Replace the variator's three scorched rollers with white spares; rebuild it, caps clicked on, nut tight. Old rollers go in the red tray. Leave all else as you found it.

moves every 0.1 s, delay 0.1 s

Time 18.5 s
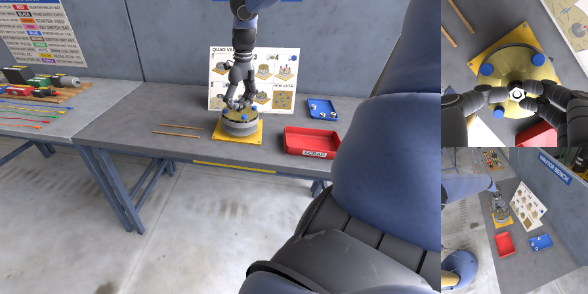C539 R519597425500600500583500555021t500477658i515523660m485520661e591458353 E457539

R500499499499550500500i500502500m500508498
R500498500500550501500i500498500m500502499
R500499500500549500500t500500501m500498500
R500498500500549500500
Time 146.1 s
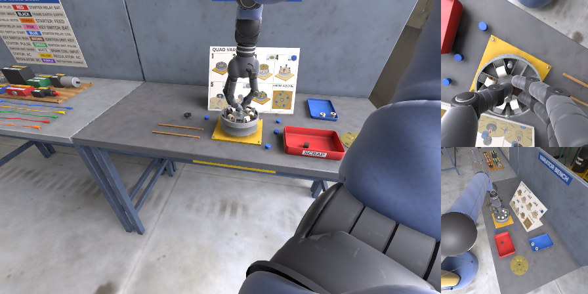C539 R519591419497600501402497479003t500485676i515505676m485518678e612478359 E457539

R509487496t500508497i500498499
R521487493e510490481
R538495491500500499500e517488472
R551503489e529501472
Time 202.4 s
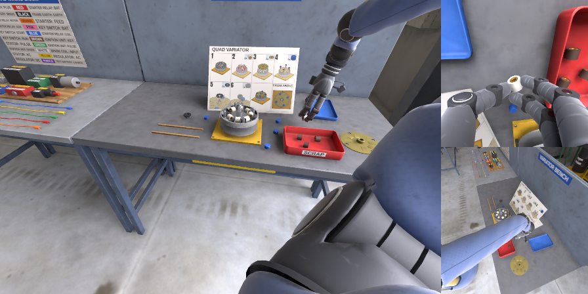C540 R590609434474597496471488405004t500483675i515519678m485501675e630474335 E457539

R457473496498527499500
R449477495498532499500
R446480496498534500500e506509503
R445480495498535501500t500507498i500487495
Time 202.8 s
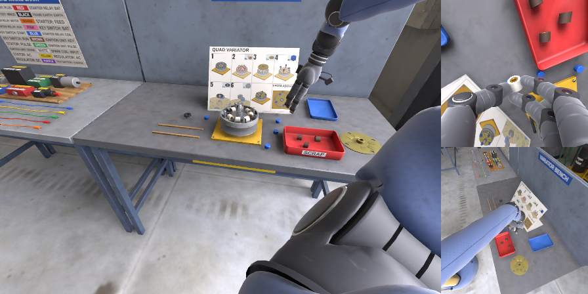C539 R572599433477597504435488425004t500483675i515519678m485501675e633474331 E457539

R445480495498535502500
R446480495498535503500
R446480495498535504500
R445480494499535504500e489504520
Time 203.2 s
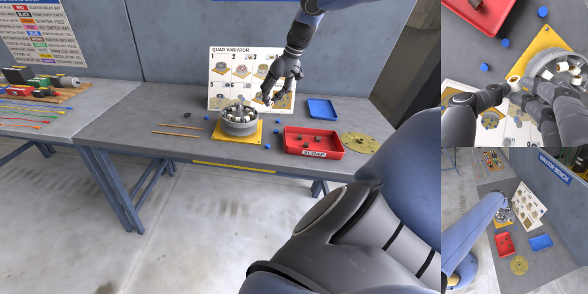C539 R548591432480597513406484469005t500483676i515518678m485501675e633477335 E457539

R445481494499534505500e484499520
R446482495500534506500e482499521
R450487495500532507500e480499522
R454496495500529507500e479500523
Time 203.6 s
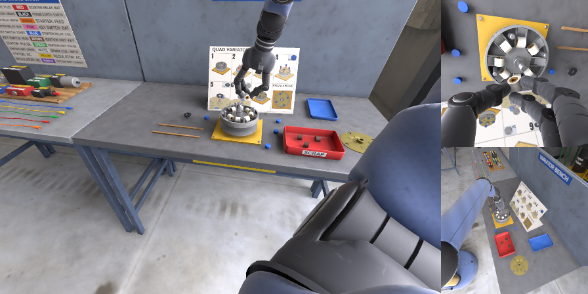C539 R524583430483596523405478520005t500483676i515518678m485501675e626475343 E457539

R460506495500525507500e479502524
R471518497501518506500
R484527498501511504500
R494526498
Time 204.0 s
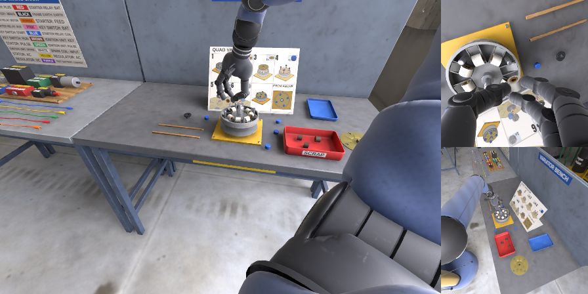C539 R509589429484594529418471550005t500483676i515518678m485501675e615474353 E457539

R499519499
R500509498
hold
hold
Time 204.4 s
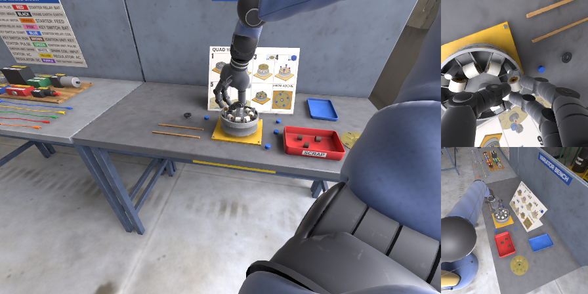C539 R508596429484594530420470552005t500483676i515518678m485501675e614479357 E457539

hold
R500503499499502500500
R499507500498503501500
R499507500
